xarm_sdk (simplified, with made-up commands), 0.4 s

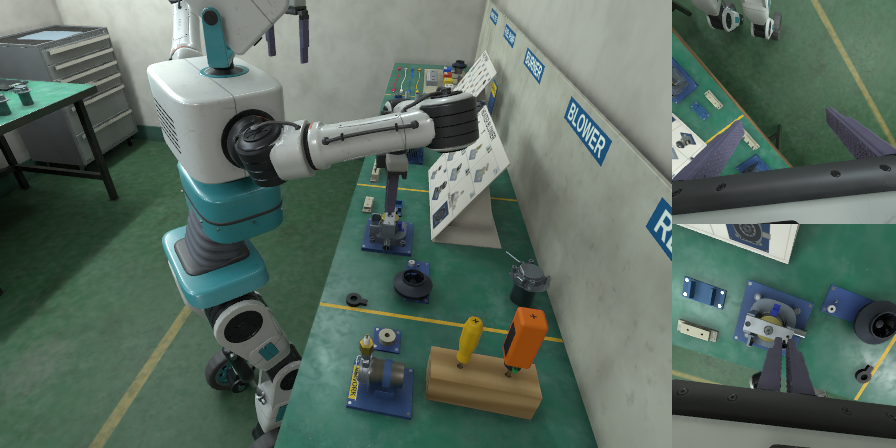R 413 -167 131, 0 1 -100, -54 -84 -1, 8. L 379 329 425, 0 0 -100, -32 95 0, 128. Base. Camera -195 -845 713, 44 68 -58, 84 -54 0
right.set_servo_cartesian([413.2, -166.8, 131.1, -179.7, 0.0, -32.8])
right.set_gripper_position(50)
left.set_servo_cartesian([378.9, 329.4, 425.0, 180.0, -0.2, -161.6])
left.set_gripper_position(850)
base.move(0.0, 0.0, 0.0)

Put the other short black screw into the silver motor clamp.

right.set_servo_cartesian([411.9, -173.8, 122.9, -179.9, 0.1, -33.6])
right.set_gripper_position(0)
left.set_servo_cartesian([379.0, 329.6, 425.0, 179.9, -0.2, -161.7])
base.move(-0.2, -0.1, 0.0)
